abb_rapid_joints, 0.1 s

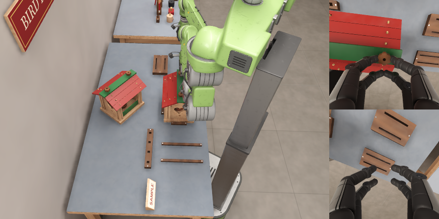R joints 30 6 37 70 119 149 123, 476 -426 200, 0 0 -100, 84 -55 0, 32, tips 18 -24 146, 18 24 146, -18 24 147, -18 -24 146. L joints -56 -12 64 61 61 -150 -118, 318 -145 229, 0 1 -100, 57 -82 0, 20, tips 18 18 146, 18 -18 146, -18 -6 142, -18 6 142. Torso joints 845. Base. Camera -149 843 1254, 32 -54 -78, -85 -52 1
T_ROB_R: MoveAbsJ [29.9,6.3,37.1,69.6,119.1,148.7,122.7], vmax, fine, tool0;
T_ROB_R: g_MoveTo 32.2;
T_ROB_R: Set_thumb [18.2,-24.1,146.4];
T_ROB_R: Set_index [18.4,24.0,146.2];
T_ROB_R: Set_middle [-18.4,23.7,146.5];
T_ROB_R: Set_ring [-18.4,-23.9,146.3];
T_ROB_L: MoveAbsJ [-55.5,-11.9,64.5,60.7,61.2,-149.6,-118.2], vmax, fine, tool0;
T_ROB_L: g_MoveTo 20.1;
T_ROB_L: Set_thumb [18.2,18.2,146.5];
T_ROB_L: Set_index [18.4,-17.9,146.5];
T_ROB_L: Set_middle [-18.4,-5.9,142.3];
T_ROB_L: Set_ring [-18.4,5.8,142.2];
Set_torso [845.4];
Set_base [0.0,0.0,0.0];

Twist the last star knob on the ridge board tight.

T_ROB_R: MoveAbsJ [29.9,6.2,37.7,69.3,118.6,149.3,122.2], vmax, fine, tool0;
T_ROB_R: g_MoveTo 32.4;
T_ROB_R: Set_thumb [18.3,-24.1,146.5];
T_ROB_R: Set_index [18.4,23.9,146.2];
T_ROB_R: Set_middle [-18.4,23.8,146.5];
T_ROB_R: Set_ring [-18.4,-23.5,146.0];
T_ROB_L: MoveAbsJ [-55.0,-13.4,64.5,63.2,64.0,-152.4,-144.7], vmax, fine, tool0;
T_ROB_L: g_MoveTo 5.3;
T_ROB_L: Set_thumb [18.2,3.2,140.5];
T_ROB_L: Set_index [19.4,3.1,137.5];
T_ROB_L: Set_middle [-18.4,1.2,139.1];
T_ROB_L: Set_ring [-18.4,-1.4,139.0];
Set_torso [842.5];
Set_base [-0.1,0.0,0.0];
